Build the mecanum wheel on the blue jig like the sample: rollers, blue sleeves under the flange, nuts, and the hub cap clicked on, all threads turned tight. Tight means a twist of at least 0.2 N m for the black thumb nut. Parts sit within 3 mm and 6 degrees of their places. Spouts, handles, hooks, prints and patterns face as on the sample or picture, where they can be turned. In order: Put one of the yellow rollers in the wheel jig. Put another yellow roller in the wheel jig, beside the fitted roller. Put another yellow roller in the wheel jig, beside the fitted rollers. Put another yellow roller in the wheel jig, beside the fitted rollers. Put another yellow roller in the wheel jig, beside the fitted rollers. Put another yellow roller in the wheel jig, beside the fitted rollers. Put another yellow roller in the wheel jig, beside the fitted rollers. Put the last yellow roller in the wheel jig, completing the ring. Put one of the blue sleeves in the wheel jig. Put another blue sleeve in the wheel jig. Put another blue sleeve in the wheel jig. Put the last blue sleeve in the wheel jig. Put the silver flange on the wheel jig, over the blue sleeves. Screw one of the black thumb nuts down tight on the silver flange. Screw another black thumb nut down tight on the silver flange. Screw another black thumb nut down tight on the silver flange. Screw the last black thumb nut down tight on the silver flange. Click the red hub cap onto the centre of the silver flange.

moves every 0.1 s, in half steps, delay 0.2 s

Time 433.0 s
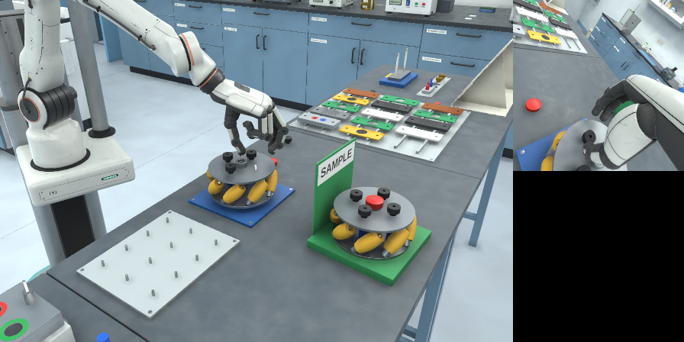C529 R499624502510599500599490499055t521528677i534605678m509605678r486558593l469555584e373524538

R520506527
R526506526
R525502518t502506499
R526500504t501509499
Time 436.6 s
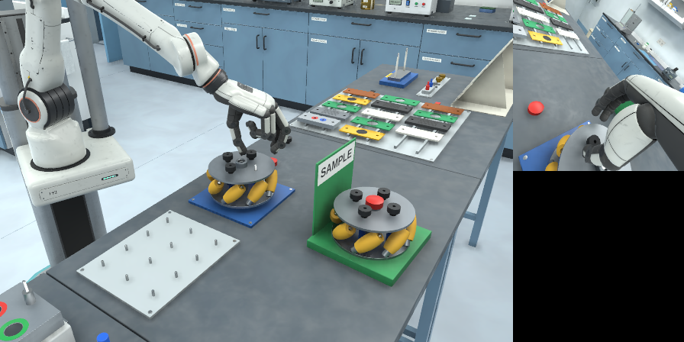C529 R501625506510600500600490499059t520524677i534605678m509605678r486558593l469555584e374524538

R527496490t499508499
R523496478t497508499
R514498469
R503498462t493504499
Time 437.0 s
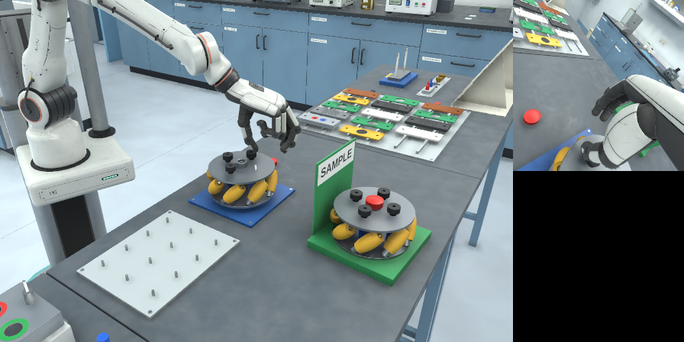C529 R508625507509600500600491499055t526528677i534605678m509605678r486558593l469555584e379525538

R495498458t488505499
R483496459t486504500
R473492462t484500500
R464484470t478495501
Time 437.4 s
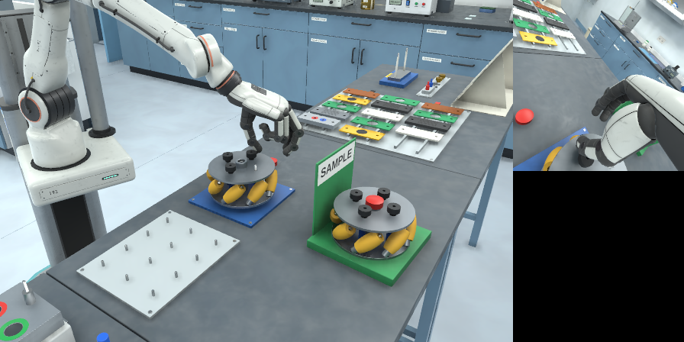C529 R508625503509600502600491497050t538533676i534605678m509605678r486558593l469555584e381527536

R455490491t478486501
R461498517t485485501
R476502530t501495500
R488504523t510499501
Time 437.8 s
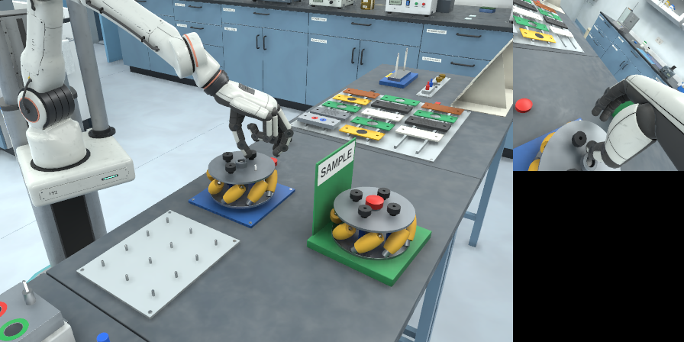C529 R501623498510599500599490498052t513531676i534605678m509605678r486558593l469555584e376525536

Rt510500501
hold
hold
R507502516
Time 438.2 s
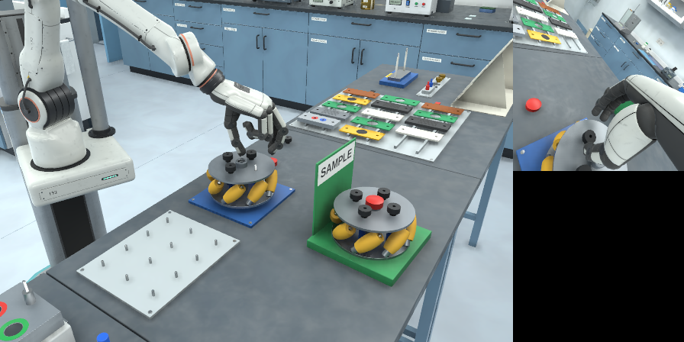C529 R499624502510599500599490499055t520528677i534605678m509605678r486558593l469555584e373524538

R518506529
R526506528t501501500
R527500518t502505499
R528498504t502509499
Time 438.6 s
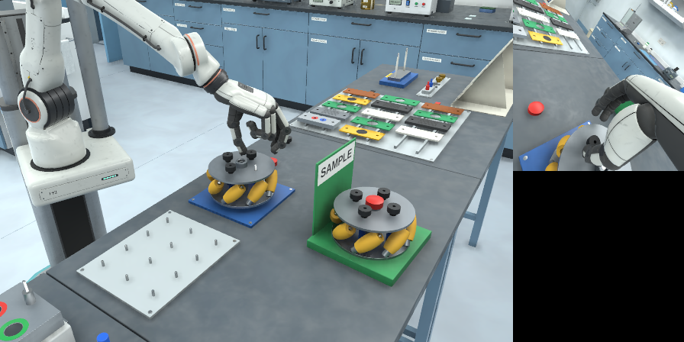C529 R502625506509600500600491499060t520523677i534605678m509605678r486558593l469555584e374524538

R530496492t500510499
R523496478t498509499
R514498471t496505499
R504498464t493504499
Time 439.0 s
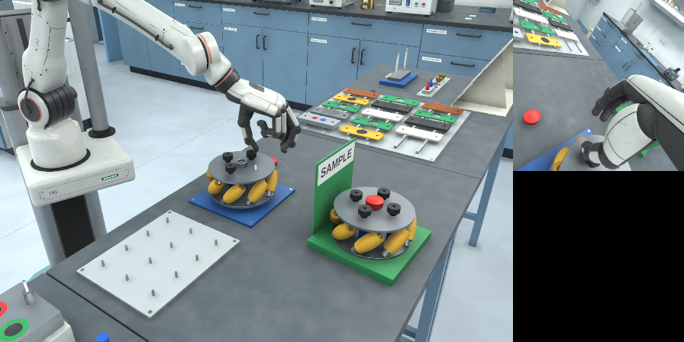C529 R508625507509600500600491499055t526528677i534605678m509605678r486558593l469555584e379526538

R492500464t493499500
R480496471t494495501
R471494480t496493501
R463488492t499492501
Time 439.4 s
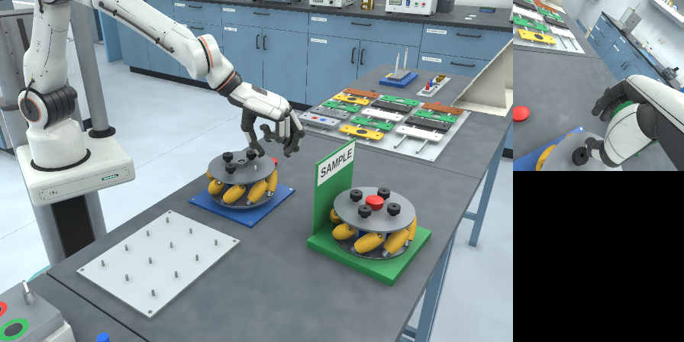C529 R508625500510600500600490499047t520536675i534605678m509605678r486558593l469555584e381527535

R460486503t501493501
R467492518t502495501
R476502530t503499500
R488506523t502501500
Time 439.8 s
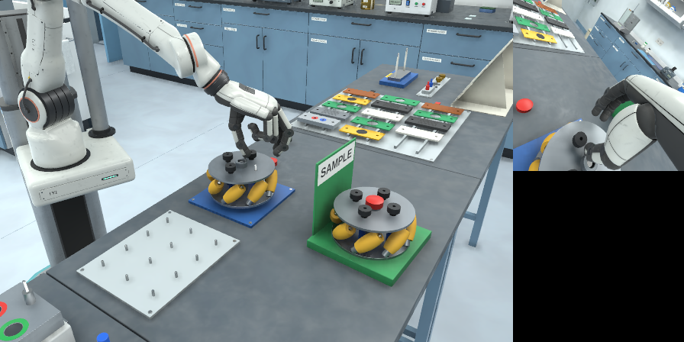C529 R501623499510599500599490499056t518528676i534605678m509605678r486558593l469555584e376525536

Rt502502500
hold
hold
R496498500500494502500t500503500i500498500m500497500
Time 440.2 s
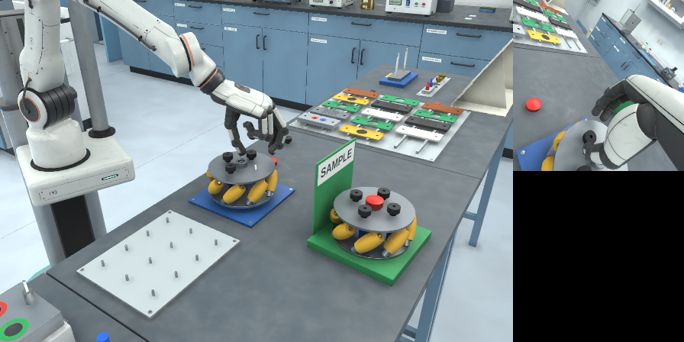C529 R499624502510599500599490499055t521528677i534605678m509605678r486558593l469555584e373524538

R494498500500488502500t500508500i500492500m500492500
R494498500498482504500t500512500i500488500m500488500
R492498501498478506500t500501500i500501500m500501500
R492500501499478508500t500502499i500503500m500503500r500500499l501500499
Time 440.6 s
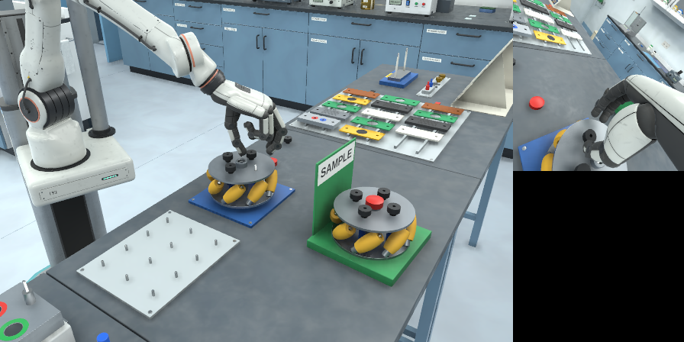C529 R498624502509600500600491505045t522532677i534599678m509599678r486558593l469555584e374524538

R494502500501478508500t500503498m500503499r500500497l501501497
R492502503500478506500t500509498i500494499m500494499r500500496l501501496
R492504501500478506500t500508499r500500496l500500496
R492506501500482506500t499500501i500497500m500498501r500500503l500499503
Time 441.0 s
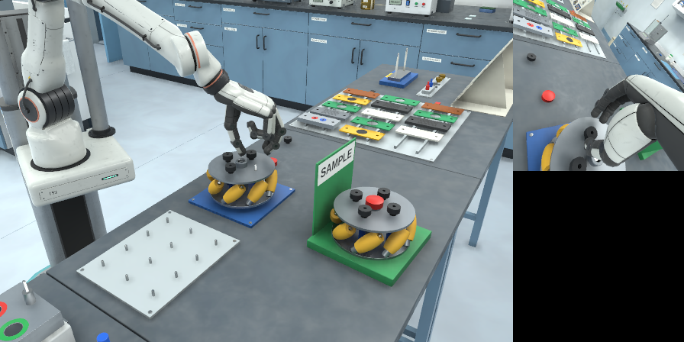C529 R497625503503600500598497522041t522537676i534600678m509599677r486558591l470556582e377525535

R496508500500488504500t499494501i500498501m500497501
R496508502i500497501
R498504500t500501500i499500500m500499500
R498502500500500500500t501510499i499498499m500498499r500500498l500501498
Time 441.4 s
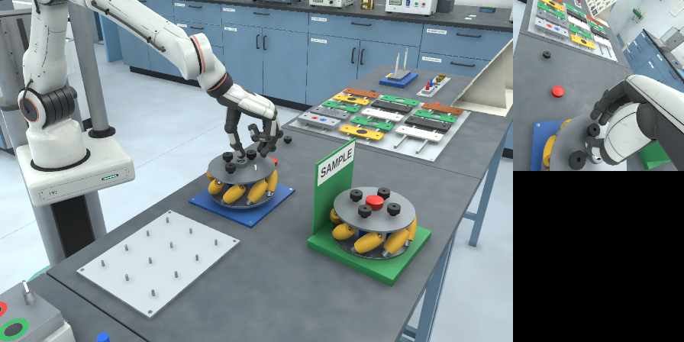C529 R496627503500600500594500533035t521537676i534594678m509593678r486557593l470555584e380527533

Rt500504500i500499500m500499500r500500501l500500501
Rr500500501l500500501
Rt500504499i500497499m500497499r500500498l501500499
Rt501512497i499493498m499493498r500500496l501501496
R496496502t502521494i499489497m499489496r500500496
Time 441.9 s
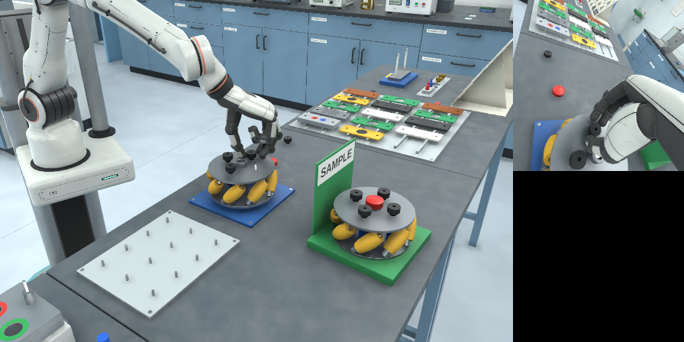C529 R496627503499600500594501533029t521541676i533592678m509591678r486557594l470555585e381527532

Rt503526492i499488497m499489496r500500496l501501496
Rt503525491r499500496l501501497
Rt503526491i498489497m500491497r499500496l500501497
R500496502t503527491m500491497r500501496l500501497
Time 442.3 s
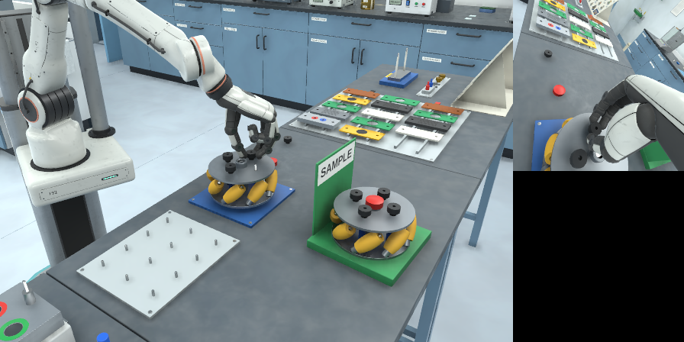C529 R496627503499600500594501533018t521545675i533585676m508584675r486557589l470556580e381527532

Rr500501496l500501497
Rr500501496l500501497
R500498504500504498500l500501497
R500498502500520498500r500502498
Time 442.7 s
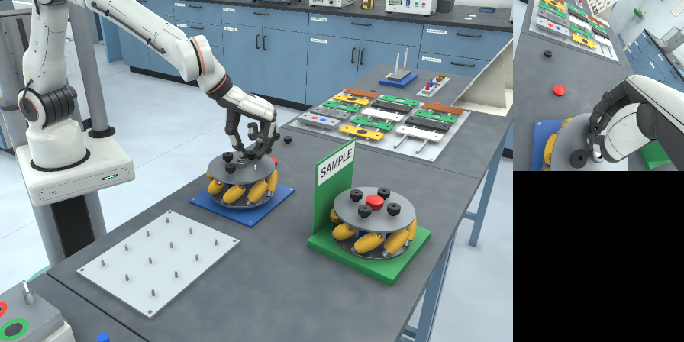C529 R496627503499600500594501533017t521545675i533585677m508583676r486558584l470558576e381527532

R500496502500536500500
R500496502500544500500r499502498
R500498500500546500500
R500498500498546500500
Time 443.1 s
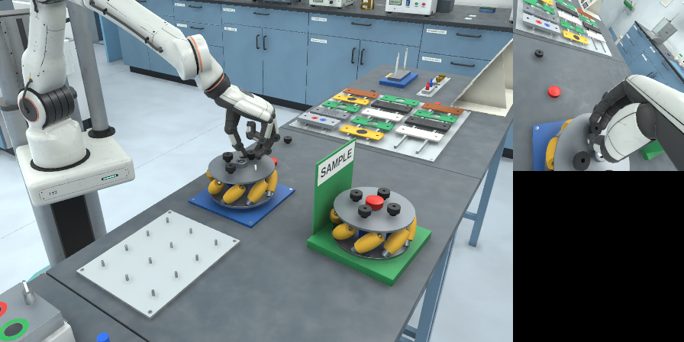C529 R496627503499600501598500520017t520545675i533584677m509583676r486560580l469559573e378526535

R500498500498544500500t509527491m499489495
R498498498498542498500
R498498498498540498500
R500498498498540500500
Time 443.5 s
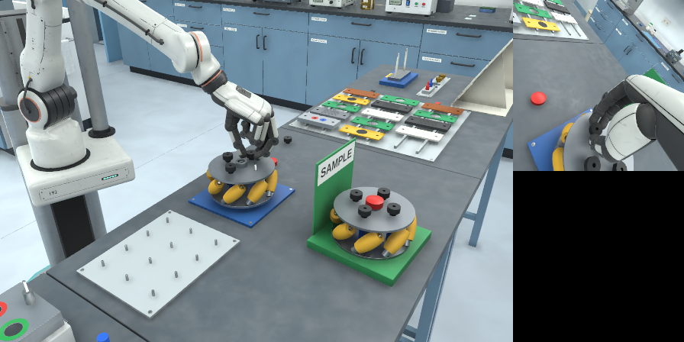C529 R496627503499600501599501487016t517546675i533583676m509584676r485561580l469559573e374524539

R498498498498540500500t511527491
R498498498498540500500
R498498498498542502500
R498498498498546502500
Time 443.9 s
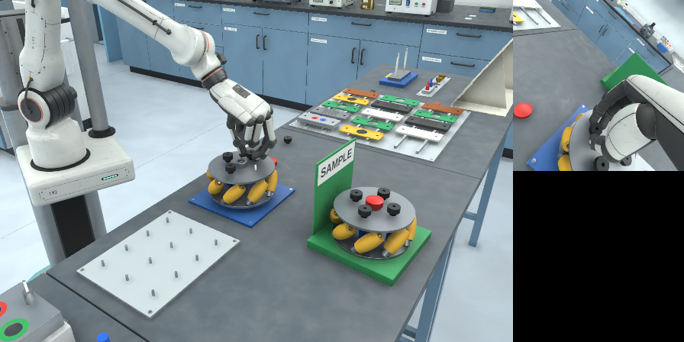C529 R496627503500600501591500458016t517546675i533583676m508584676r485561579l469559573e372523542

R498498498498546500500t512526491m500488495
R498498496498546500500
R498498496498542502500
R498498498498536502500t514526491i498490497
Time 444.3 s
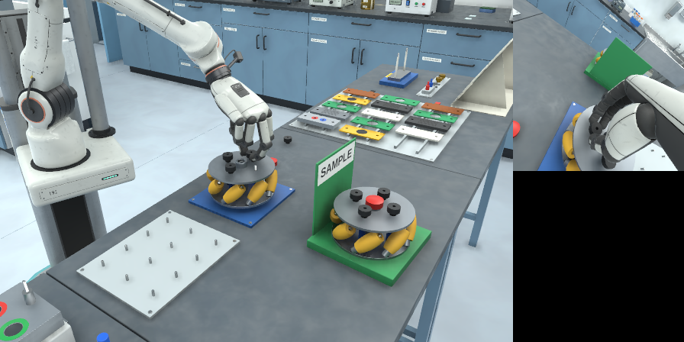C529 R496627503500600501573500432016t517547675i533583676m508585676r485561579l469559573e374524543

R498498498498526500500
R498498498500518500500
R498498498500510502500
Rt515527491i497490496
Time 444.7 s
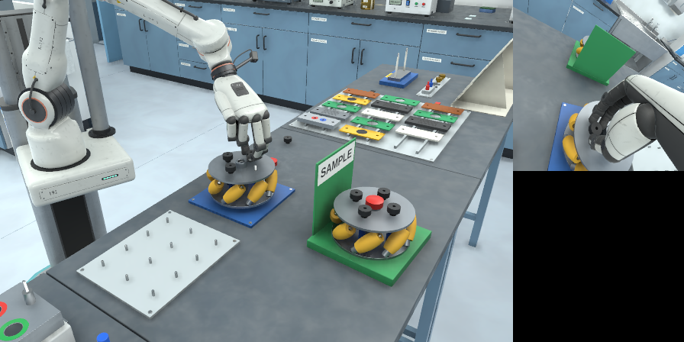C529 R496627503501600500553500415016t517547675i533583677m509584676r485561579l469559573e378525544

hold
hold
R498496498t508514496i499494498m500494497
Rt499500500i500499500m500499500
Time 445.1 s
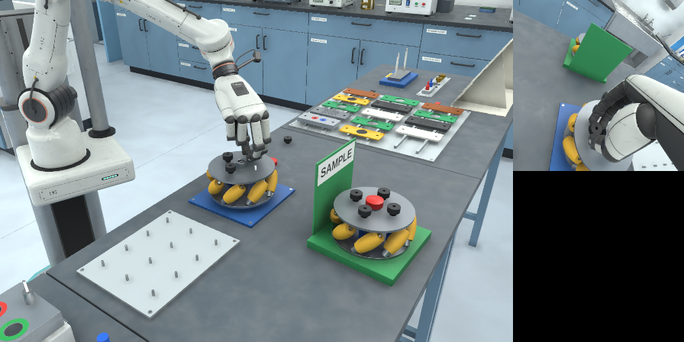C529 R496627503500600500550500413016t517547675i533584677m509584676r485561579l469559573e379525544

Rt500499500i500501500m500501500
Rt500499500i500502500m500501500
Rt501499500i500502500m500502500
Rt501498500i500502500m500503500
